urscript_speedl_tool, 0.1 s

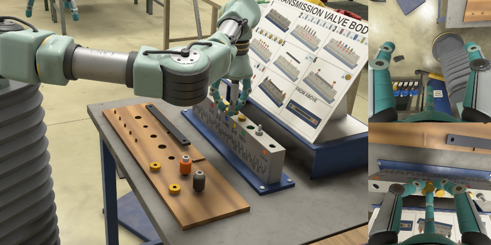R 135 505 1021, -1 100 0, -2 0 100, 20, tips 0 -18 146, 15 8 146, -16 9 146. L -369 364 1354, 0 100 0, 79 0 -61, 142, tips 0 82 147, 71 -41 147, -71 -41 147. Base. Camera 644, 2 48 88, 100 -4 0

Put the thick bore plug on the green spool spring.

speedl(in_tool([-0.108, -0.053, 0.043, 0.01, 0.00, 0.16]), a=5) # right
rq_move(246) # right
set_thumb([0.000, 0.000, 0.000]) # right
set_index([0.000, 0.000, 0.000]) # right
set_middle([0.000, 0.000, 0.000]) # right
speedl(in_tool([0.000, 0.000, 0.000, 0.00, 0.00, 0.00]), a=5) # left
rq_move(0) # left
set_thumb([0.000, 0.000, 0.000]) # left
set_index([0.000, 0.000, 0.000]) # left
set_middle([0.000, 0.000, 0.000]) # left
set_base([0.000, 0.000, 0.00])
